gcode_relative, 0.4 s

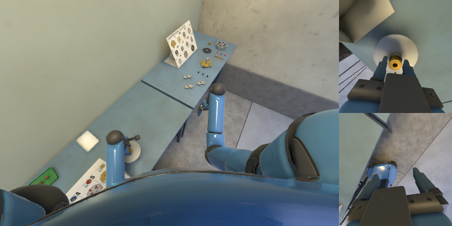R 475 -324 179, 0 0 -100, 0 -100 0, 94. L 332 208 104, 0 0 -100, 100 6 0, 44. Base. Camera 97 -11 895, 50 -8 -86, -17 -99 0

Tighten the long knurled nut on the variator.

T2 G91 G1 X0.0 Y0.1 Z0.0 A0.0 B0.1 C47.3 S43.9
